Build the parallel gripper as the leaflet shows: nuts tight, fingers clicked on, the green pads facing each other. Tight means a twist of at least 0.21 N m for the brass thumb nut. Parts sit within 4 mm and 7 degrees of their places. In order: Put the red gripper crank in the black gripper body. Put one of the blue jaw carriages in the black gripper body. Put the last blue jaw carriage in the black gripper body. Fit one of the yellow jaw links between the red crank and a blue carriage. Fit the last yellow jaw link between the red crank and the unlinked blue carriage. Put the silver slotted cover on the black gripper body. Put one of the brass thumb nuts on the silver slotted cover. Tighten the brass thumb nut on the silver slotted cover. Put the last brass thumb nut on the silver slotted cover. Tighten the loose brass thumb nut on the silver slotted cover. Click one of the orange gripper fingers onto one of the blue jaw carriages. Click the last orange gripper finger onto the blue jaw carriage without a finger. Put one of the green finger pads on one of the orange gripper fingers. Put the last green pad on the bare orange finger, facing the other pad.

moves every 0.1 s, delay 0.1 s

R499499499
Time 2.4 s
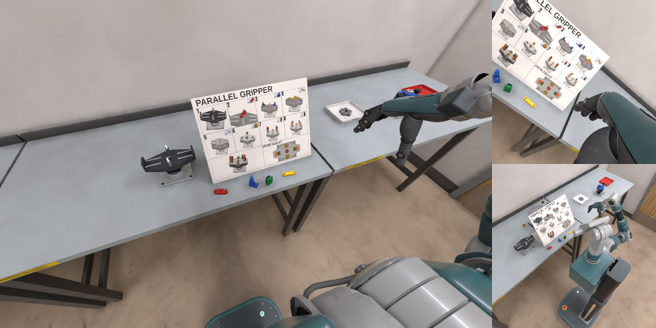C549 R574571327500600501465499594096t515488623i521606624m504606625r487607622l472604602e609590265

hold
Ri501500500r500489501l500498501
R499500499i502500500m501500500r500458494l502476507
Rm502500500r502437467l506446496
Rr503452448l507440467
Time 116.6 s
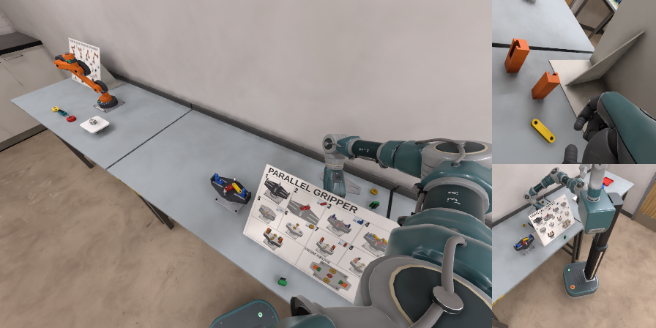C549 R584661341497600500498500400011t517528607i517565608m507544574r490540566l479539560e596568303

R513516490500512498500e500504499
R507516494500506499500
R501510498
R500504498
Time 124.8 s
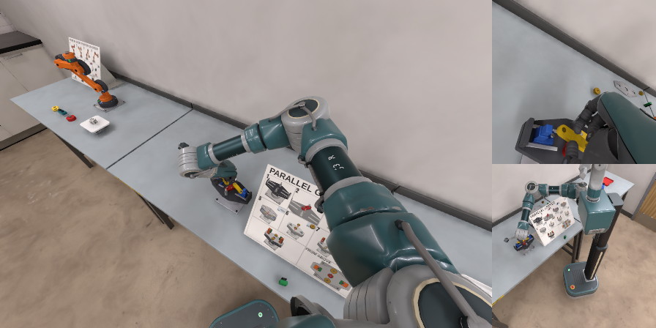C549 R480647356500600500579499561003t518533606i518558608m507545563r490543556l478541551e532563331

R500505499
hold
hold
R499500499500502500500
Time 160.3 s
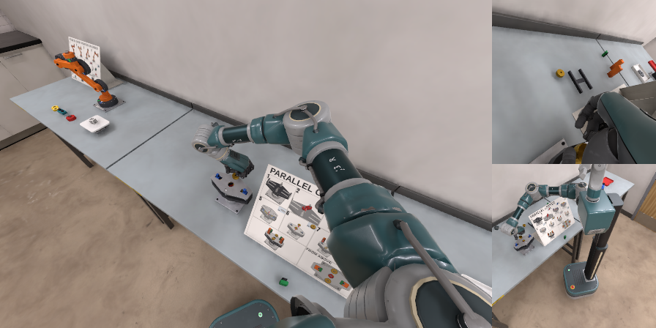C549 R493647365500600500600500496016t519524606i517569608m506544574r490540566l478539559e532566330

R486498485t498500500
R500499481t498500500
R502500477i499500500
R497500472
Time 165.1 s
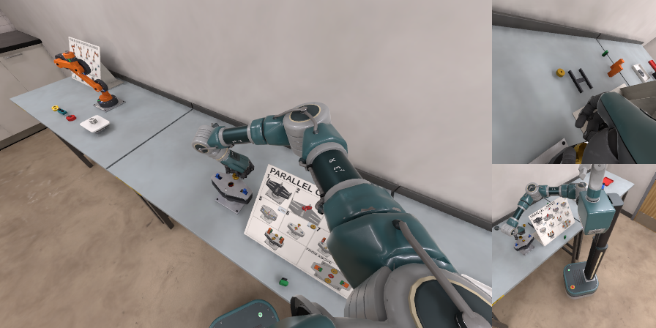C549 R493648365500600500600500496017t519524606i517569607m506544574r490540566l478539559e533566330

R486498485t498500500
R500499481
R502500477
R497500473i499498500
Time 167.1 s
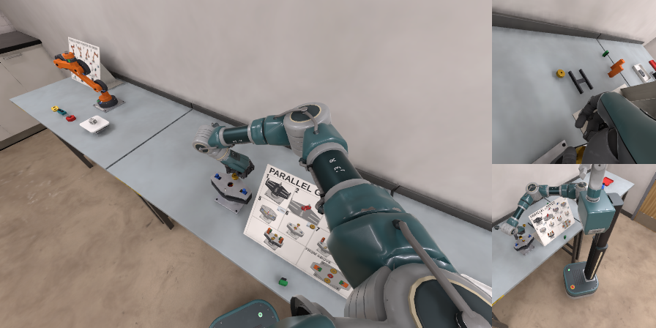C549 R494648365500600500600500497016t518525606i517569607m506544574r490540566l478539559e534566330

R501500499
hold
hold
hold
R484500499
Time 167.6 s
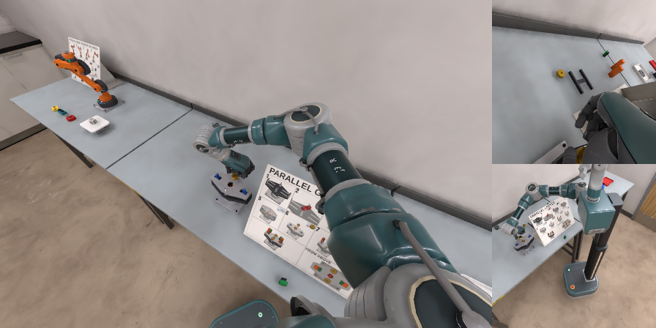C549 R494648365500600500600500497016t517525606i517569607m506544574r490540566l478539559e534566330

R471500498
R475499492
R492499485
R503499480
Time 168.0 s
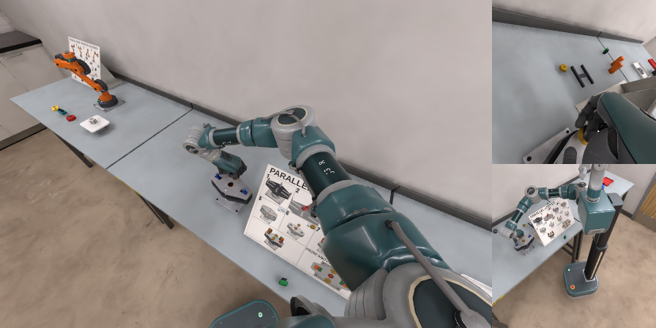C549 R487648364500600500600500497016t517525606i517569607m506544574r490540566l478539559e527568330

R502499475
R495499472
R493499478i499497500
R507500487i500496499
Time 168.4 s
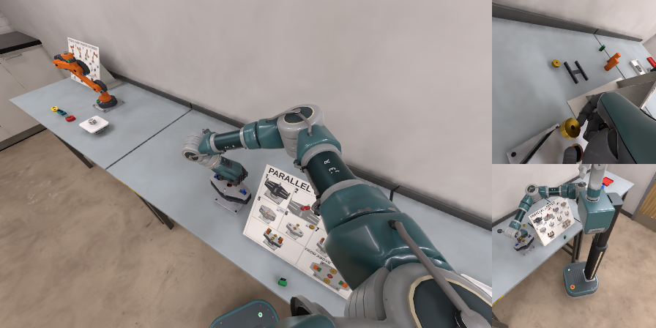C549 R486648356500600500600500497017t517525606i517571608m506544574r490540566l478539559e529567330

R524501496i500498500e521493502
R523500506i500499500e515494502
R508499513i500501500e502500500
R497499517e493503499
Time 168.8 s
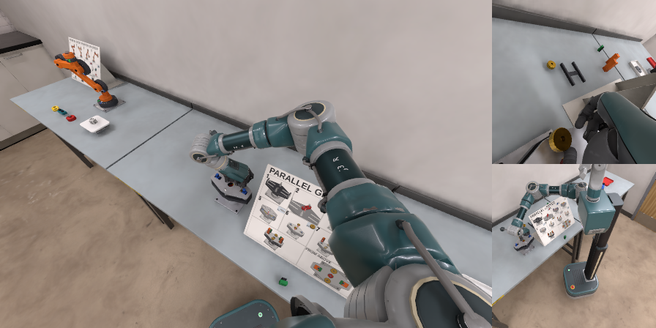C549 R493648355499600500600501497016t515524606i517568608m506544574r490540566l478539559e535565330

R498500521e490501500
R504500523t507500500
R507501520t507501499
R494500512t505502498
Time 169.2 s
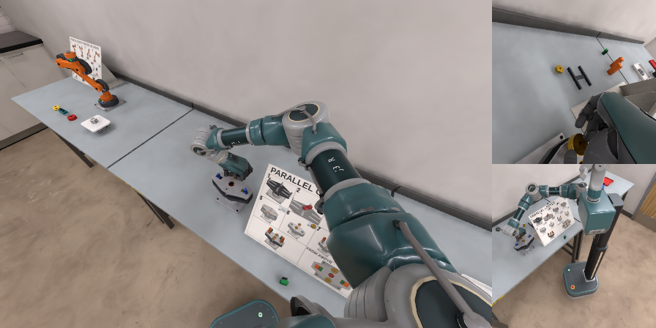C549 R494648363500600500600500497018t517523607i517569608m506544574r490540566l478539559e534566331

R476499502t501501499
R476498491t498501500
R490499483
R502499480t498500500
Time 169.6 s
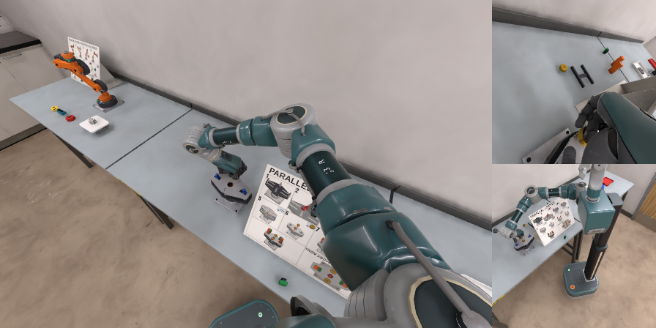C549 R487648364500600500600500497016t518525606i517570608m506544574r490540566l478539559e527567330

R502500476i499499500
R495500474
R492499479i499496499
R503500489i500496499
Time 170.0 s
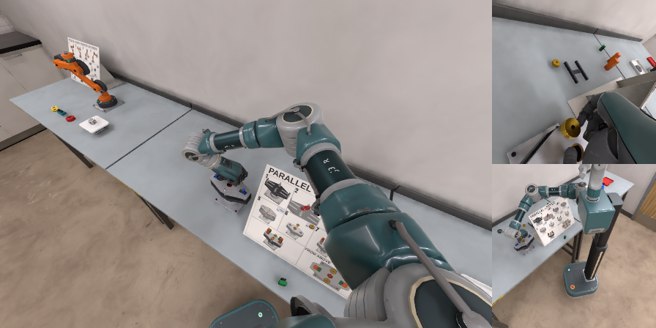C549 R486648356500600500600500497017t517525606i517571608m506544574r490540566l478539559e529566330

R518500499
R520500507i499500500
R511499512i500501500
R503500515
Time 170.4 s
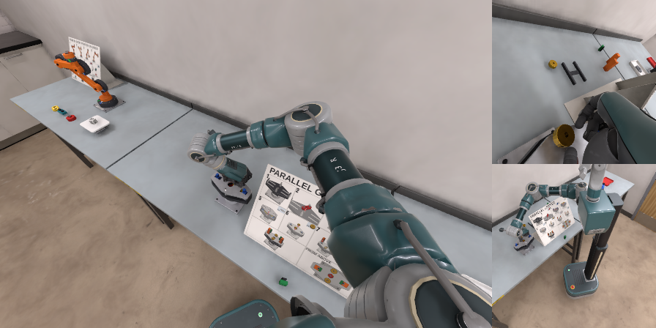C549 R492648355500600500600500497016t517525606i517568608m506544574r490540566l478539559e534566330

R503500518
R508501520t505501500
R510501518t505502499
R498501509
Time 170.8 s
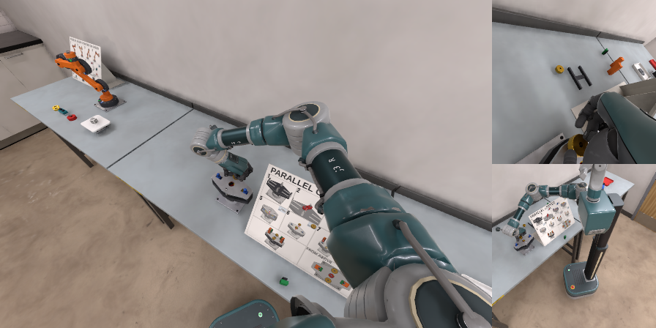C549 R494648363500600500600500497019t517523607i517569608m506544574r490540566l478539559e534566331

R482499499
R478498490t499500500
R487499486
R495500483
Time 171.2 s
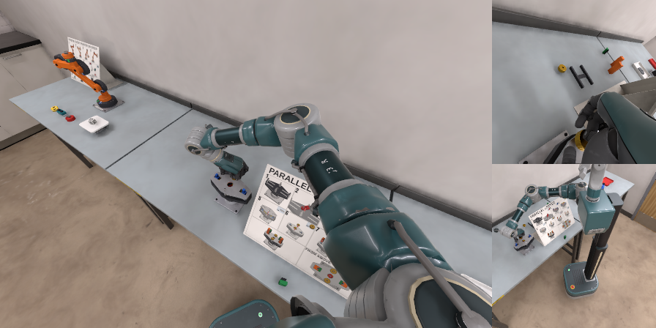C549 R488648363500600500600500497016t518525606i517569608m506544574r490540566l478539559e528567330

R497500479t499500500
R493500477i499496500
R492500480i500495499
R503499489
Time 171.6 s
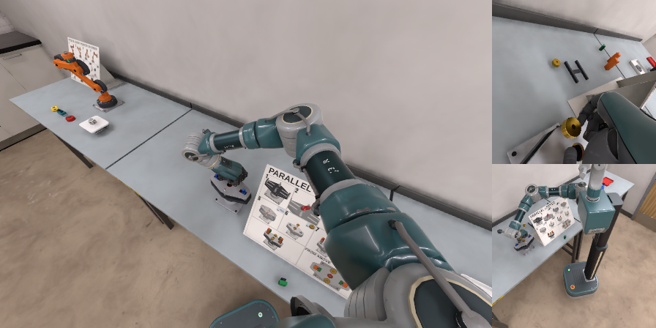C549 R486649356500600500600500497017t517525606i517571608m506544574r490540566l478539559e529567330

R518500498
R520500507i500501500
R512500512
R504499515
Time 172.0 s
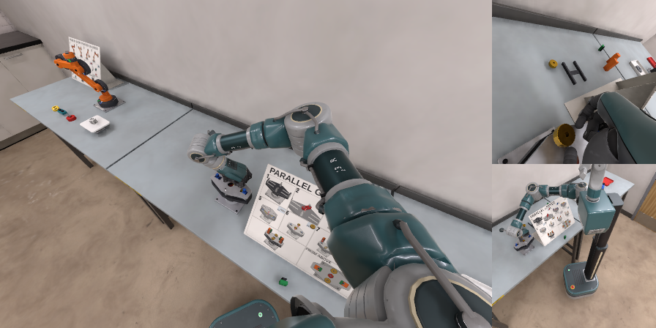C549 R492649356499600500600501497017t516524606i517568607m506544574r490540566l478539559e534566330

R503499518
R507500521t506501499
R509501520t507502498
R499500513t507503498
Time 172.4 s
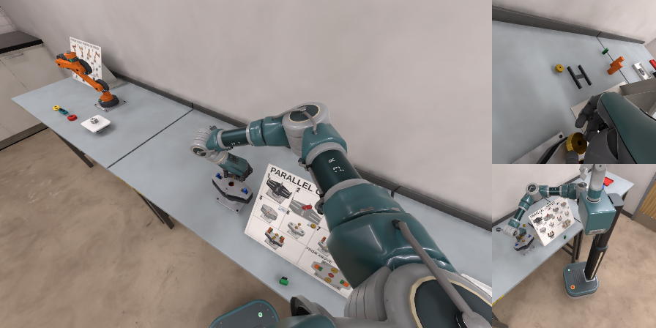C549 R493649363500600500600500497019t515522608i517569607m506544574r490540566l478539559e534566331

R483500500t503503498
R479498489t499500500
R487499484
R495499483t498499501
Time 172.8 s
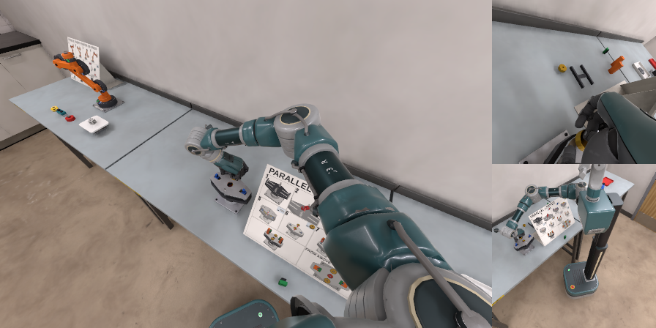C549 R488649363500600500600500497016t519526606i517569607m506544574r490540566l478539559e529567330

R497500479
R493500475i499498500
R492499478i499495499
R503499488
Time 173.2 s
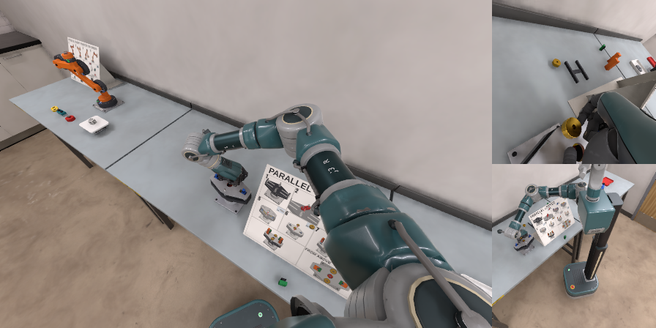C549 R486649356500600500600500497018t517525606i517572608m506544574r490540566l478539559e529567330

R518500499
R520500508i500501500
R512500512i500501500
R504499514
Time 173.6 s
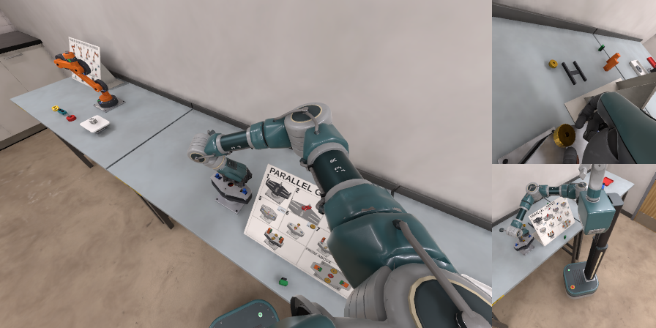C549 R492649356499600500600501497017t516524607i517569607m506544574r490540566l478539559e534566330

R503500518
R506500522t506501499
R508500523
R499500514t509503498
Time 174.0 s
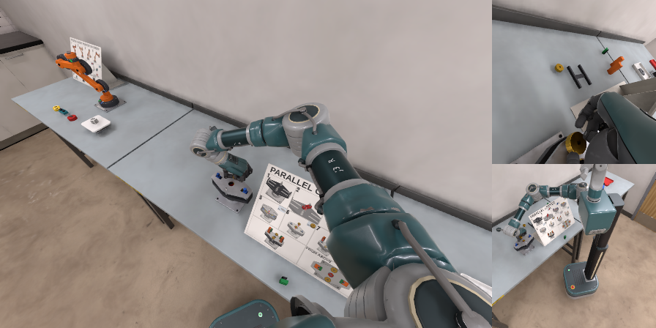C549 R493649363500600500600500497019t514522608i517569607m506544574r490540566l478539559e534567331

R484499500t505503498
R479498489t500501500
R487498484t498499500
R495499482t497499501
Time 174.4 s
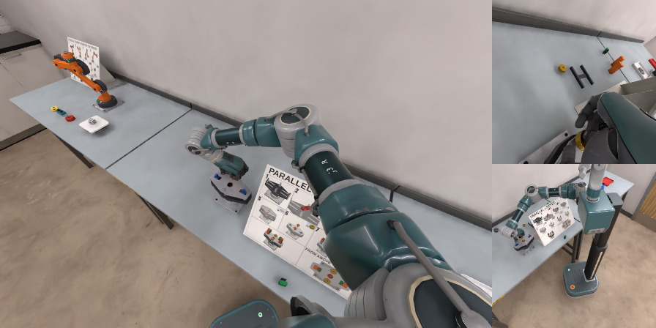C549 R488649363500600500600500497016t519526606i517569607m506544574r490540566l478539559e529567330

R497500479
R493500476
R491499479i499495499
R503500489i500495499
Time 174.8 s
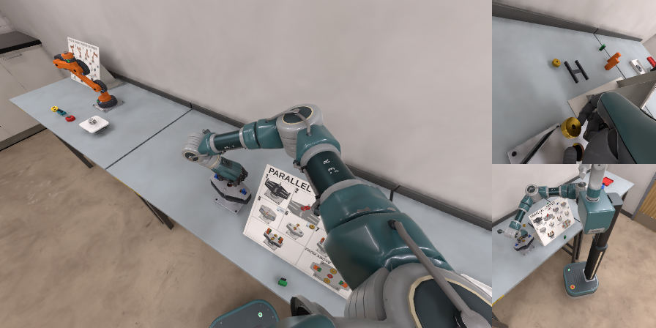C549 R486649356500600500600500497017t517525607i517571608m506544574r490540566l478539559e529567330

R518500499
R521500507i500501500
R511499511i500501500
R498499511
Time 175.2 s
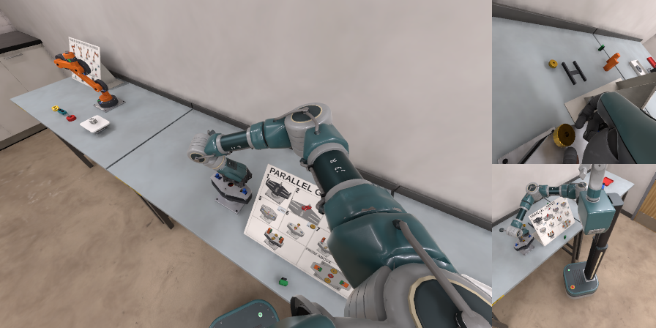C549 R492649356499600500600501497017t516524607i517569607m506544574r490540566l478539559e534567330

R492500510
R493500507t504501499
hold
hold
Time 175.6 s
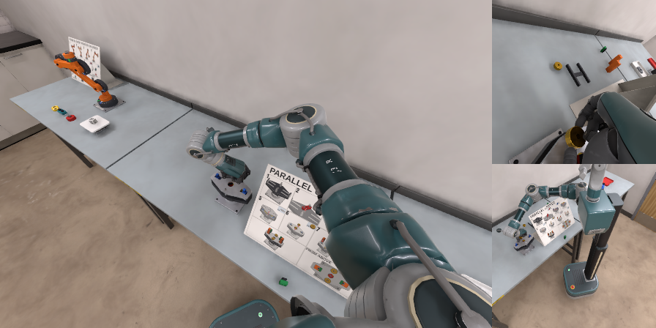C549 R490649360500600500600500497016t517525606i517569607m506544574r490540566l478539559e532567330

Rt499500500
Rt499500500
hold
R499499499t500505500i500495500
R499497499
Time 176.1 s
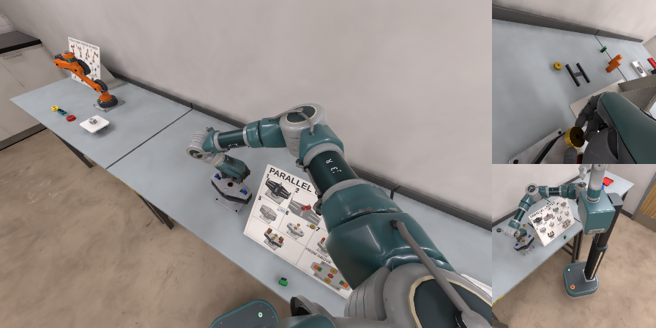C549 R490649359500600500600500497016t517525606i517569607m506544574r490540566l478539559e532567330

R499496499t500503500i500498500
Rt501507497i502493496m500500499r500500499l501500499
Rt502515492i503485491m500500497r500500497l501500497
Rt502521489i504479487
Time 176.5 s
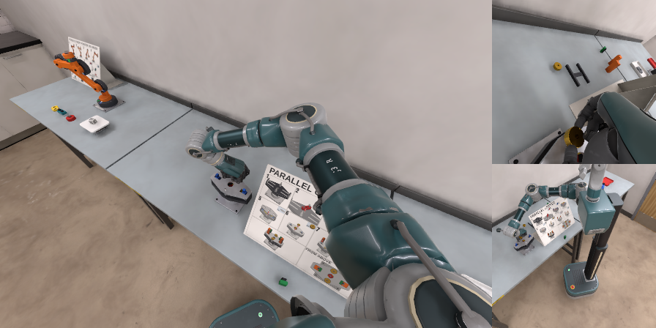C549 R490648359500600500600500497012t517528607i518567608m506544573r490540565l479539559e531567330

R500498499500503500500m500500497r500500497l501500497
R500498499500509500500t503522489i504478488m500500497r500500497
R500498500500513500500i502478487m500500497r500500497l500500498
R499498499500514500500t503522488m500500497r500500497l500500498
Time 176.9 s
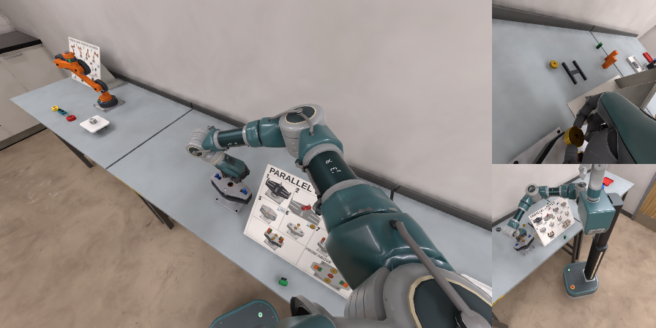C549 R490648360500600500599500489011t516529607i518566608m506544569r490540561l480539555e531567330

R499498498500515499500m500500497r500500497l500501498
R499499499500515499500
R499499499500515500500t506522488m500500497r499501498l500501498
R500498498500515500500
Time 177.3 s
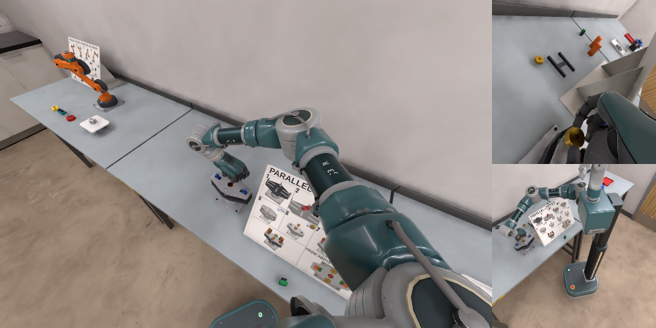C549 R490648359500600500596500471011t513529607i520566608m506544566r491540558l479540553e529569329

R500498498500515500500
R499499498500515500500t508522488m500501499r500501499l500501499
R499499498500512500500
R499499498500507500500
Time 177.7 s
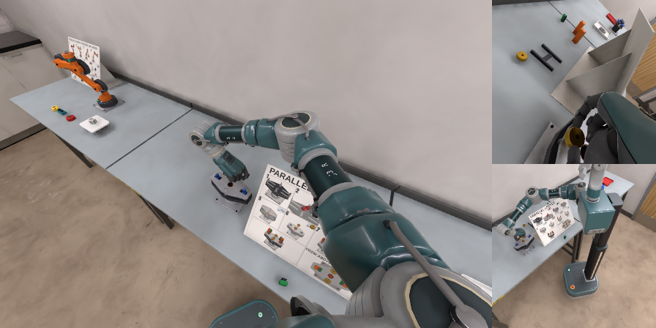C549 R490648359500600500587500450011t513529607i520566608m506544563r490541557l478541551e528571329

Rr500502499l500501500
hold
Rt510522487
R499498498500503500500
